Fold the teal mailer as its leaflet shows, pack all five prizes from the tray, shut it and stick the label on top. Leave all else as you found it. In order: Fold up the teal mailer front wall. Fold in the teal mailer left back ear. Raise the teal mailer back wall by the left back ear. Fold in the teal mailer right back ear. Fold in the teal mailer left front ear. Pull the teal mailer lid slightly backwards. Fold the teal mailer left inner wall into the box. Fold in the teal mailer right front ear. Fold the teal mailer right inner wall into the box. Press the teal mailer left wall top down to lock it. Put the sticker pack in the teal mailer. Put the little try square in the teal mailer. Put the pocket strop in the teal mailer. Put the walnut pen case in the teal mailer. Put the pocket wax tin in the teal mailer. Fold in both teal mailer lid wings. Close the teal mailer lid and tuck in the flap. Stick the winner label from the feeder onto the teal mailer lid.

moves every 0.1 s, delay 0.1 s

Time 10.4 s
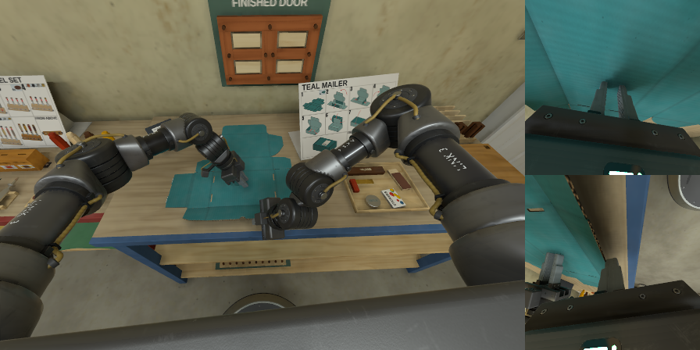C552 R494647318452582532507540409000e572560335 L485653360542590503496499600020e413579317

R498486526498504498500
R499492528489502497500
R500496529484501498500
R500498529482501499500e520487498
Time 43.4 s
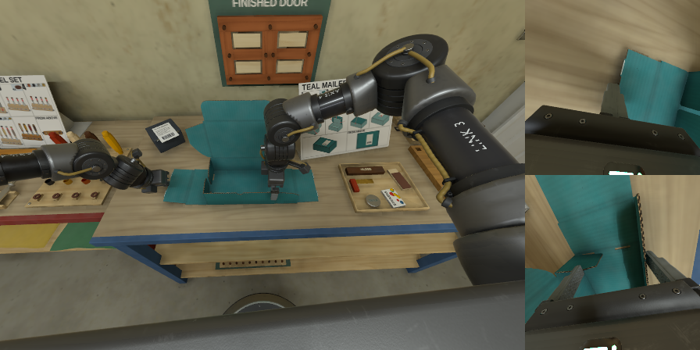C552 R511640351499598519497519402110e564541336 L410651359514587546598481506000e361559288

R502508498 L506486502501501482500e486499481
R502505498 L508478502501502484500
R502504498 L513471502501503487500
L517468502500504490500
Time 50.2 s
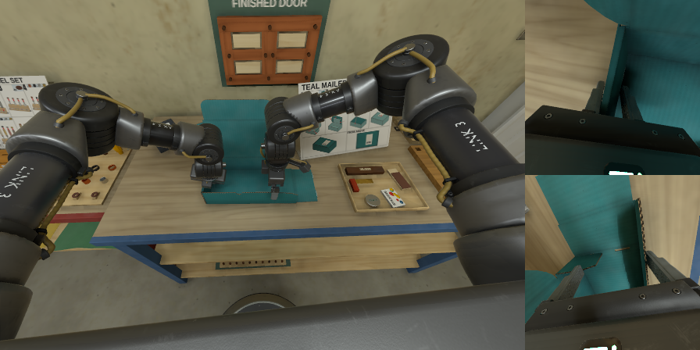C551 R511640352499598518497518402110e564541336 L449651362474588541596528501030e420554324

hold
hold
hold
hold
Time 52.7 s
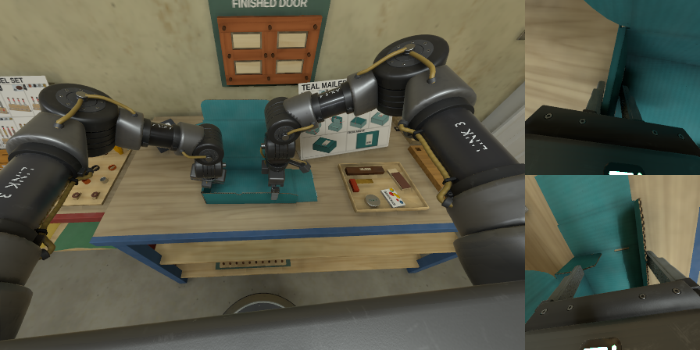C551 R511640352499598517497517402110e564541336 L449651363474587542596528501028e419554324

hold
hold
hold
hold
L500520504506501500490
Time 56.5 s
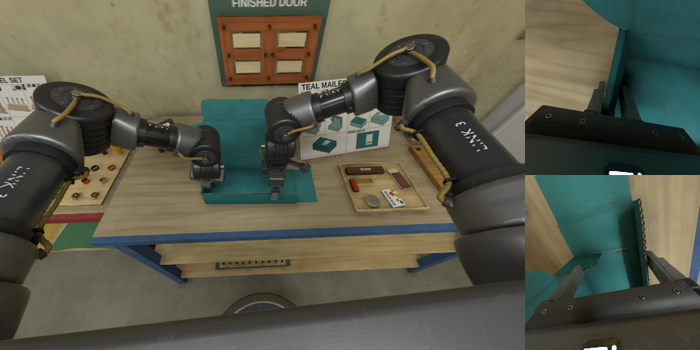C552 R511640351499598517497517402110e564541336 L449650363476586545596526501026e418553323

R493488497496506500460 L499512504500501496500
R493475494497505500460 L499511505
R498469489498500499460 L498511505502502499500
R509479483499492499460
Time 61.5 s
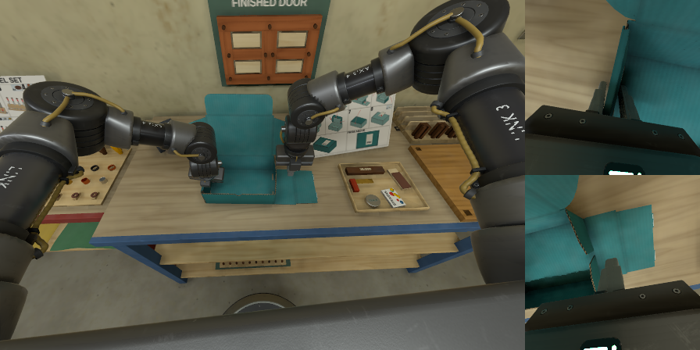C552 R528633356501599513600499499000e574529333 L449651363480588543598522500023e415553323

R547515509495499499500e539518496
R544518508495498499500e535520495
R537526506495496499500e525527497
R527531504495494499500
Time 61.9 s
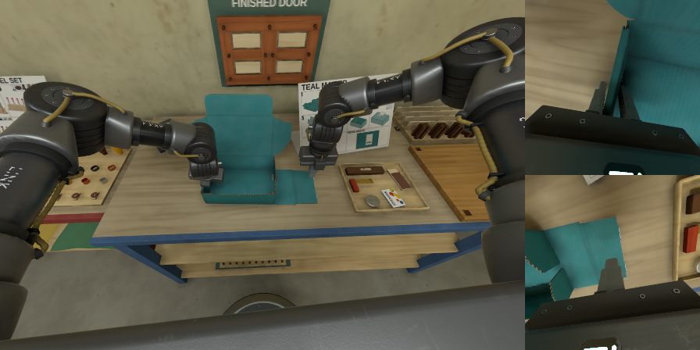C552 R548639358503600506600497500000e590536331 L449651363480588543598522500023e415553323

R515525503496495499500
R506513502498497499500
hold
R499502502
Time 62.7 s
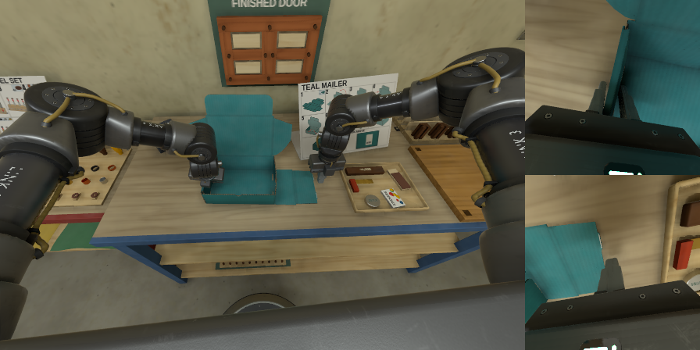C552 R556649359504600501600496507000e594544331 L449651363480588543598522500023e415553323

R495519499499501500500
R495519499
R495512501
R495505502
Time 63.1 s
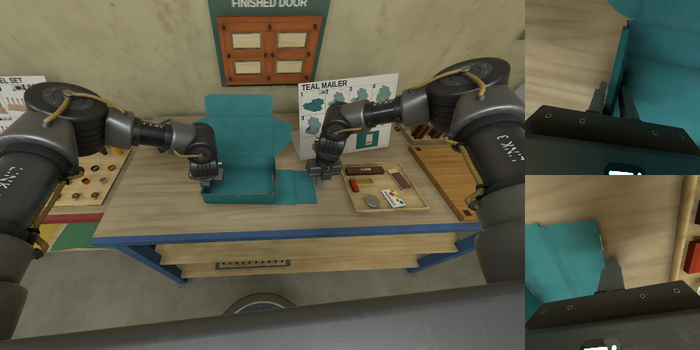C552 R555655358504600500600496506000e593548332 L449651363480588543598522500023e415553322

R494502502502500500500
R494501502508500501500e508505497
R495500502514499502500e519507494
R495499503518499502500e520507494
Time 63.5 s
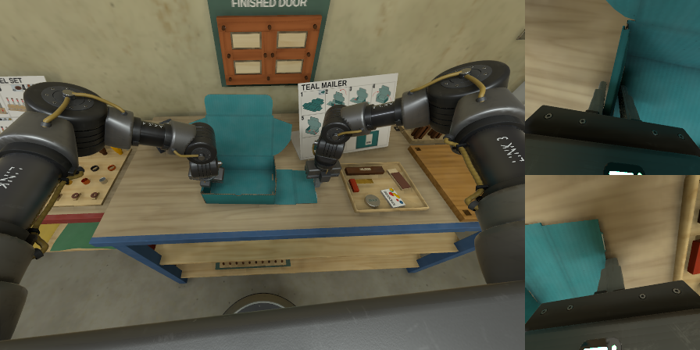C552 R554655358504600508600496506000e593549332 L449651363480588543598522500023e415553323

R496498503519499502500
R495497502519500503500
R495496502518502505500
R495496502514507507500
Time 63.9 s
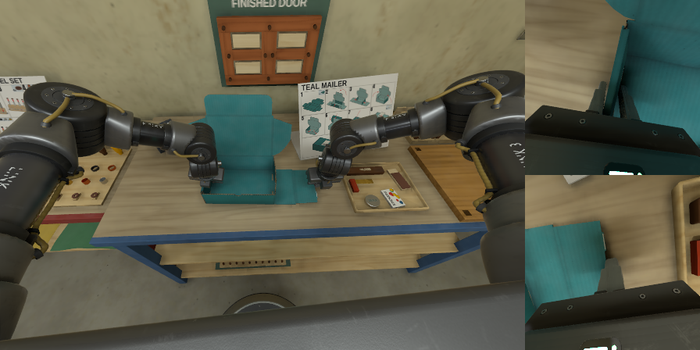C552 R553654359502594534600496505000e600552329 L449651363480588543598522500023e415553322

R495497501510511509500
R495497501505509514500
R495496501502504518500
R496494502501501520500
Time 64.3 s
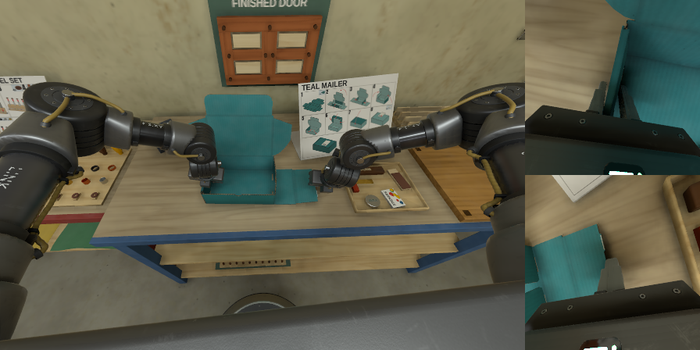C552 R553652358493589546599512493000e608555325 L449651363480588543598522500023e415553322

R495492502501500520500
R493485502501499518500e534504474
R491477502501498516500e527497478
R486471502501497513500e519492485
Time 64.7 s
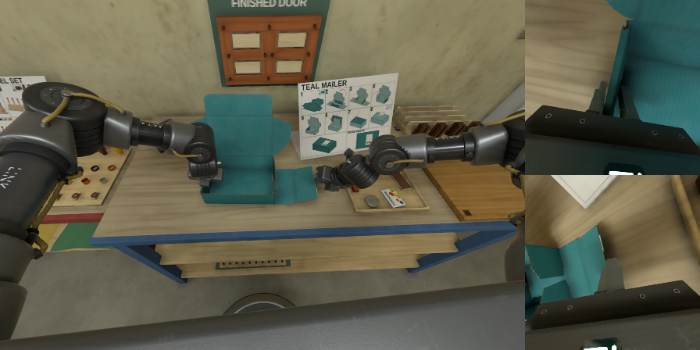C552 R551647359470583547593537493000e624558314 L449651363480588543598522500023e414553322

R482469502501496510500e510489492
R479470503500497507500
R475472505
R471478505500500499500
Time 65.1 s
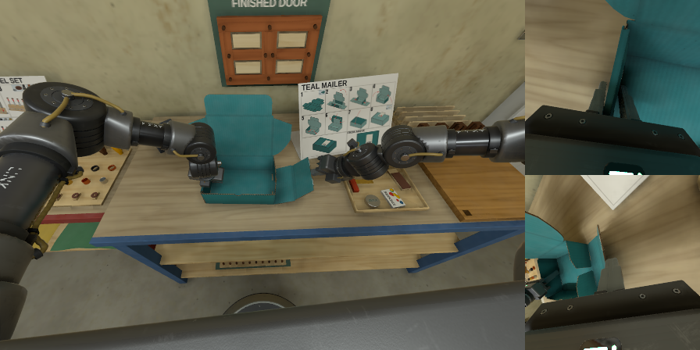C552 R545634359457577547587549498000e629554310 L449651363480588543598522500023e415553323

R467484505500500495515
R469490505499500491500
R473494505499500488534
R476495506500500488500e448474527
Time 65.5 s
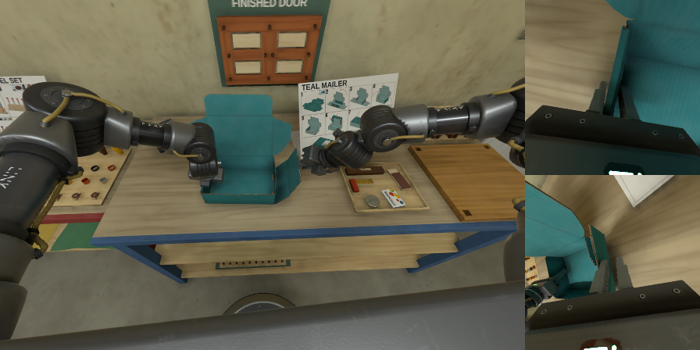C552 R533627360463581546591542498021e618547320 L449651363480588543598522500023e415553322

R477494506500500489517e449475522
R476495507500501490500
R476497507500501491500
R484499505
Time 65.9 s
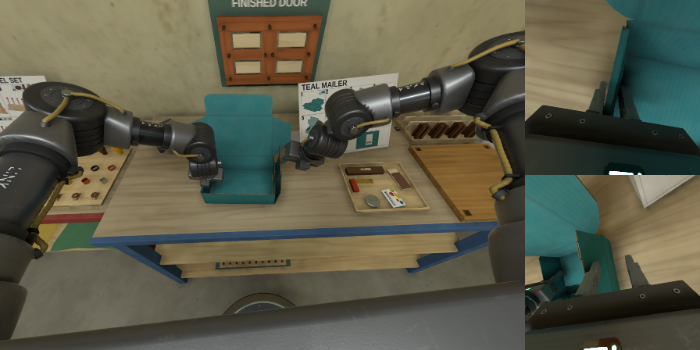C552 R523625361475585546596529498045e598537329 L449651363480588543598522500023e415553322

R493500503
hold
hold
R487503504499500499514
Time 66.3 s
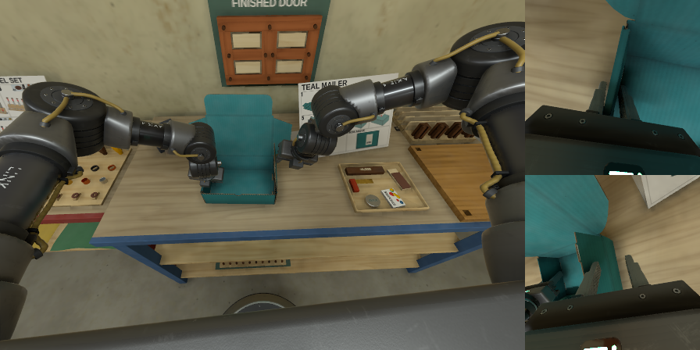C552 R521624362478586546596526498045e590535331 L449651363480588543598522500023e415553322

R476505505499500499533
R476511504500500498500
R483516503500500496523
R488521502500500495500
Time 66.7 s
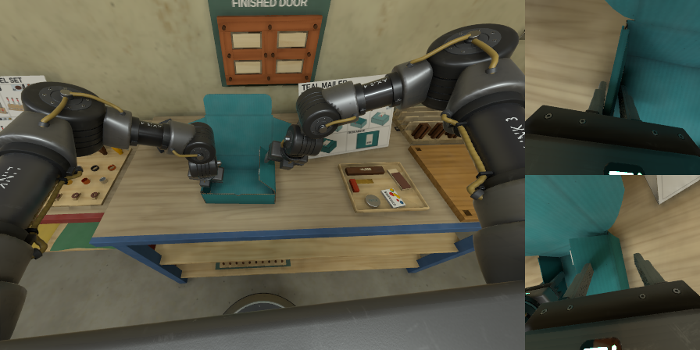C552 R514627363480587546597524497080e583537333 L449651363481588543598521500023e415553322

R489522502500500496495
R490520502500500499500
R490517502499500502481
R491515502499500500500e488509502
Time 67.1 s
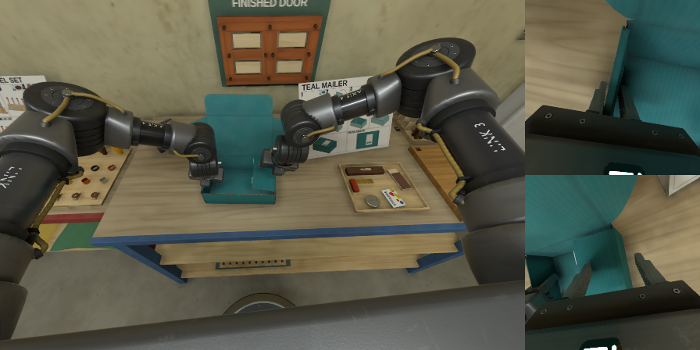C552 R509634363483587546598521497070e574542335 L449651363480588543598522500023e415553322

R491515502500500495489e477503501
R494518502500499490500
R500523502499500488489
R504528502499500488500
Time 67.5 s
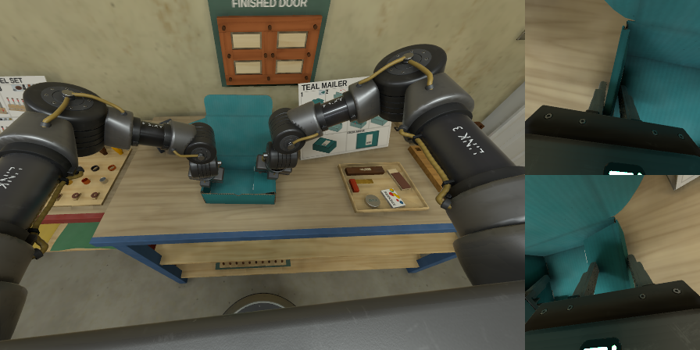C552 R507640363490588546599512498049e566544336 L449651363480588543598522500023e415553323

R503529501499500489493
R505521502499500488500
R507510502499500487473
R511503501499500487500
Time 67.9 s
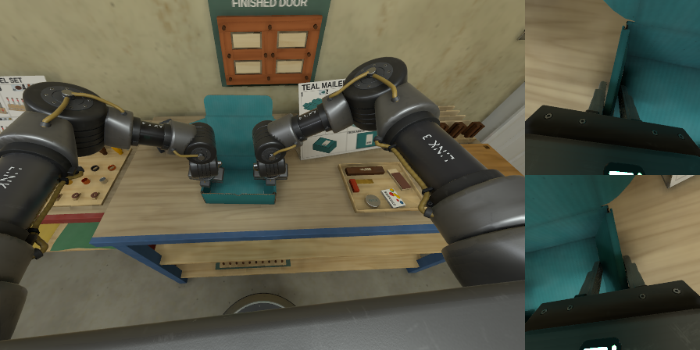C552 R509648363506589546600494497034e554549336 L449651363480588543598522500023e415553322

R511502501499500488500
R512501502499500488500
R510500502499500489500
hold
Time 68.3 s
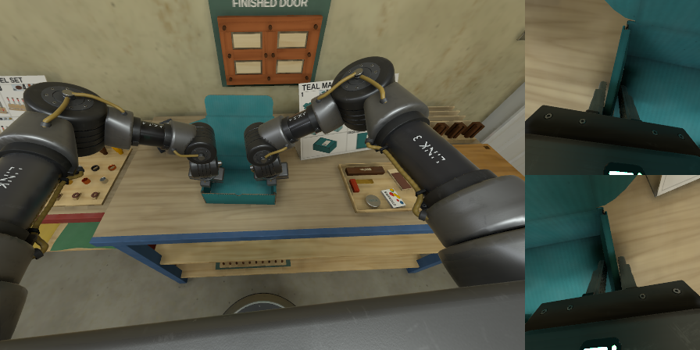C552 R513647363517587546598482498017e548549335 L449651363480588543598522500023e415553323

R503501502
hold
hold
hold
R502505502499501497507
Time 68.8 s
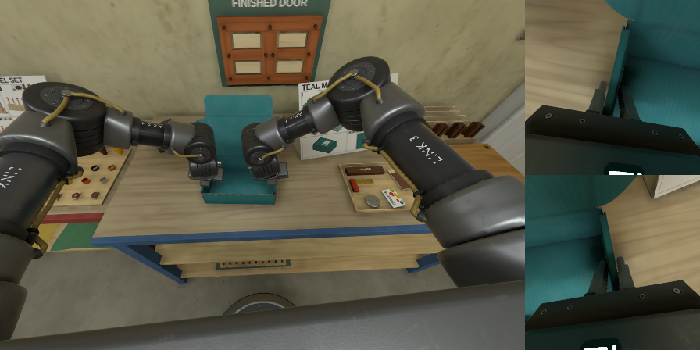C552 R513647363518587546598480498018e546549334 L449651363481588543598522500023e415553322

R502508502499501497510
R502510502
R502513502
R500509502
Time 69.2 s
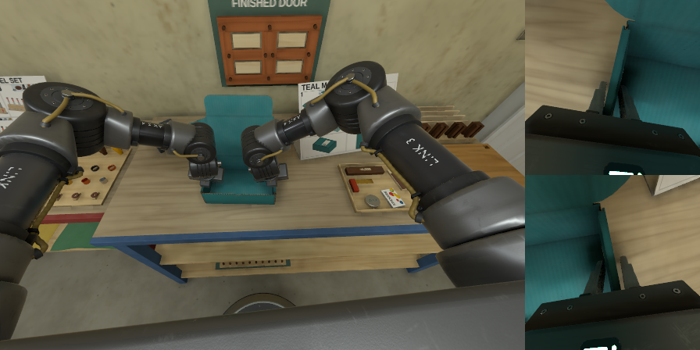C552 R513650363520587545598479498028e545550334 L449651363480588543598522500023e415553322

R500509502
R500510502501500499491
R500511503
R500511503
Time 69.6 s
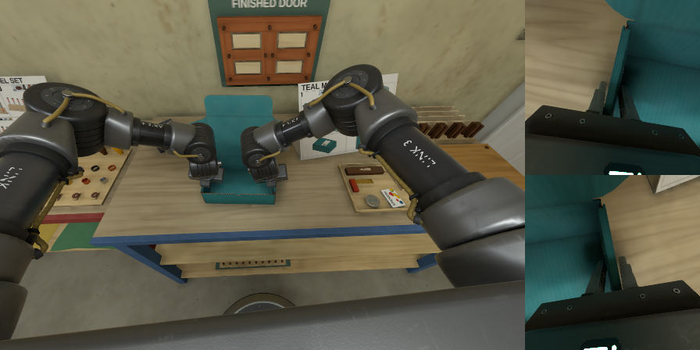C552 R513651363521588543597478498023e545552334 L449651363480588543598522500023e415553323

hold
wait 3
R501511503502500499500 L499507505503502501513
L500503506503503501500
L499499507503503501500
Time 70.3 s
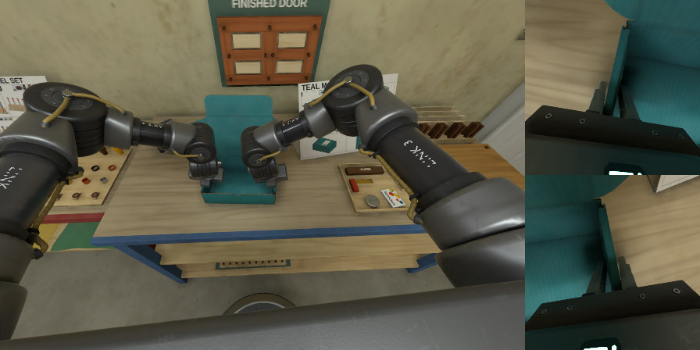C551 R513651363521588543598478498022e545552335 L449651364481588543598522499023e415553323

L499496506
L499497504
hold
hold
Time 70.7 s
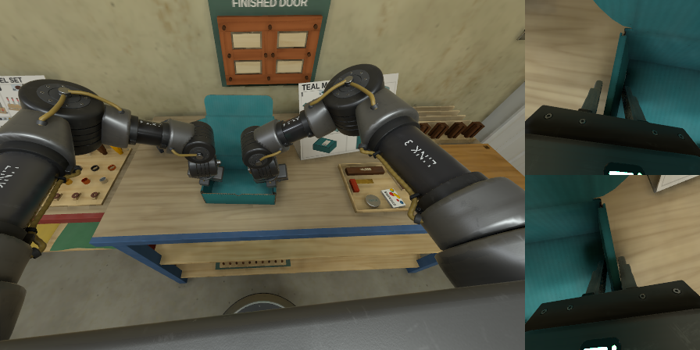C552 R514651362521588543598478498022e545552334 L449649364481587545597523497036e415552322

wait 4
L499502502
hold
hold
hold
L499501502500500500476
L499499502
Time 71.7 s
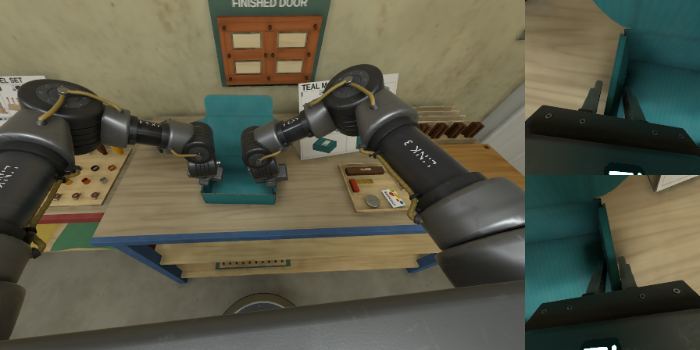C552 R513651362521588543598478498022e545552334 L449649364481587546597523497036e415552322

L499498502501500500500
L499498502502501500487
L498501503
L498504503503500501500
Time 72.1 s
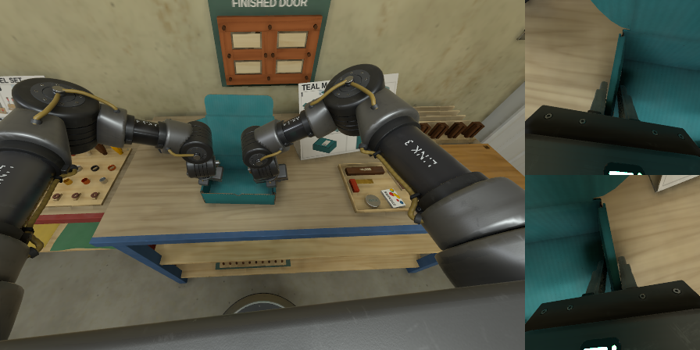C552 R513651362520588543598479498023e546552334 L449648364483586547598521496020e413551322

L498507503
R502510503 L498509503503500502509
L498512502
L498515502
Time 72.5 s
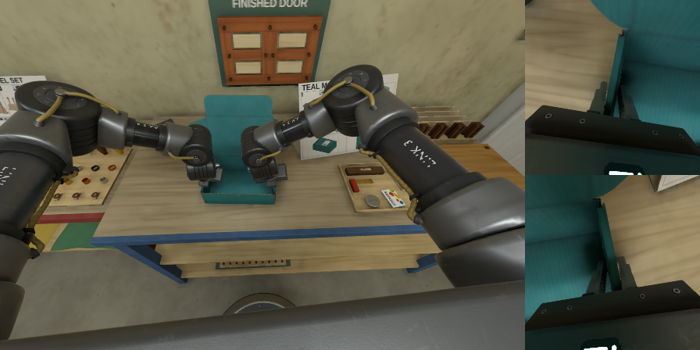C552 R513651363520588543598478498022e545552335 L449649365483585550598522497022e413553322

L498518502
L498519502
L498521502
L498522503
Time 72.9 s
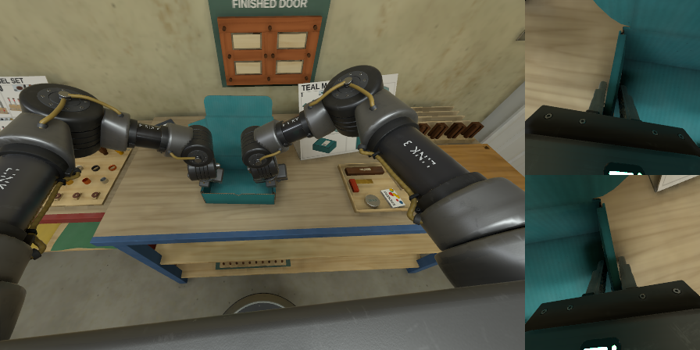C551 R513651363520588543598478498022e545552335 L449651365482586548598522497023e414554323

L498521503
hold
hold
R501507503503500499518 L499513504502500501517
R501504502 L499507504500500500500
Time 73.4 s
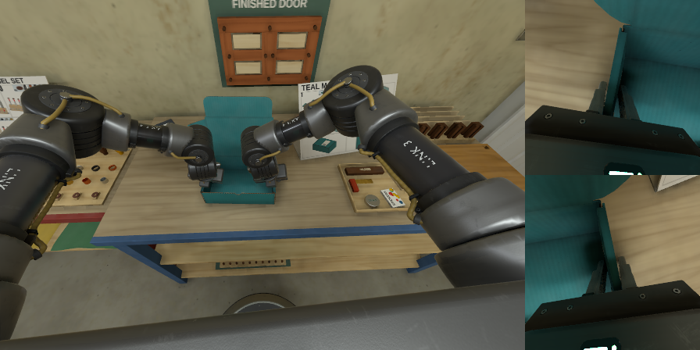C551 R513651363520588543598478498022e545552335 L449651365482587547598522497023e414554323

R500503502503500502500 L500503505501500497500
R499501502503500507500 L501500505503500493500
R498497502503500511500 L502497503503500489500
R498491501503500512500e527489504 L502492501502500488500
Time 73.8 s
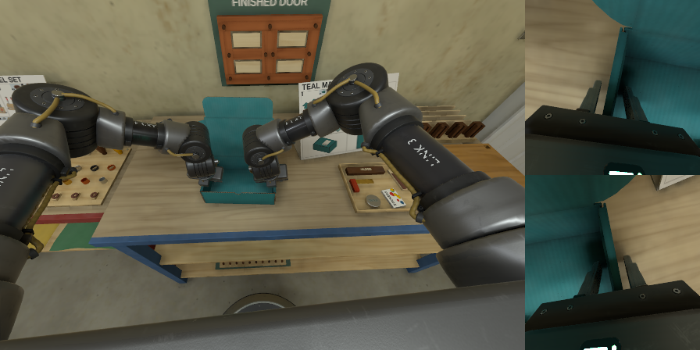C552 R513651362517589543599483497040e548551334 L450651364486589544599517497040e411553321

R499475495501500511500e525477502 L502477495501500490500
R501459487499500508527 L500462488499501493495e477473491
R511455483497499504500 L494458483498501495500e476468488
R523457485496498503500 L489455485498502495500
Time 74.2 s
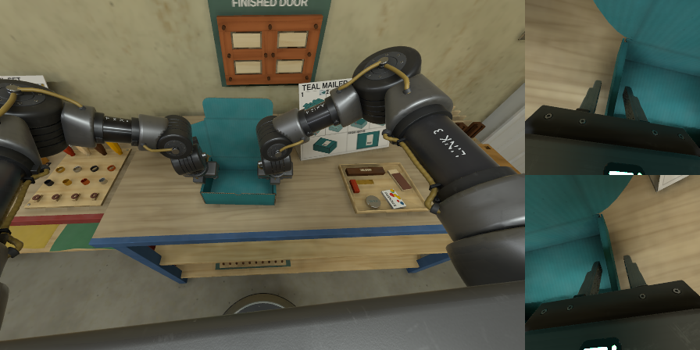C552 R513642359504590543600497497040e558543334 L450642361498590544600504497040e400547317

R539473489494498501500 L479463487499503495500
R551486492493497500500 L471467491500504494500
R556495493493496499500 L466470492500505494500
R557498492493496499500 L465470491500505494500
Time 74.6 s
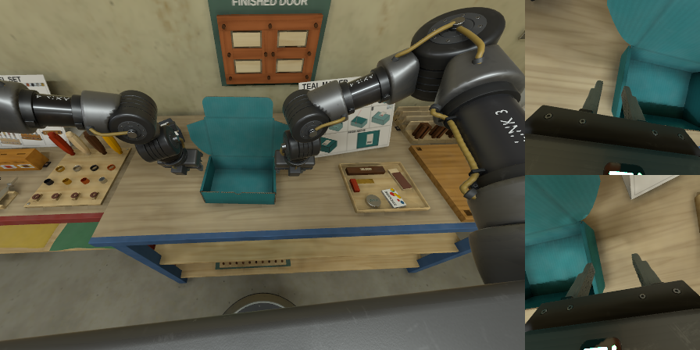C552 R527629355501593537600499500067e578532332 L442625356507590543600496493035e385536308

R558500492493496499500e562497481 L465470490500505494500
R558500492493497499500 L466470491500505494500
R557500492493497500500 L468472492500505494500
R558501492493496499500 L470475493500504494500
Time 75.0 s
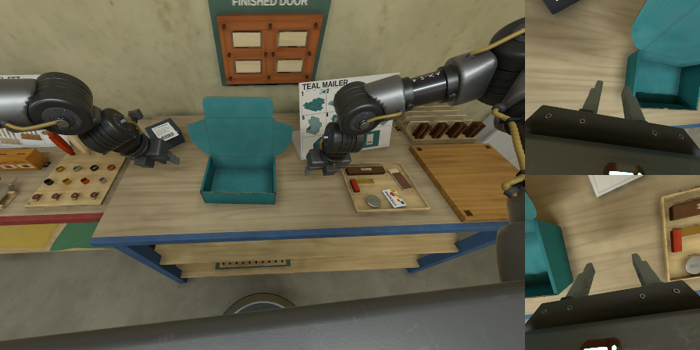C552 R551628351500596528600499506067e603531325 L427613353518589542598487486035e366532291

R556501493493496499500 L481483495500503496500e484495476
R556500493494497499500 L491492498
R557502493493497499500e542511468 L497498499
R557504493493497499500
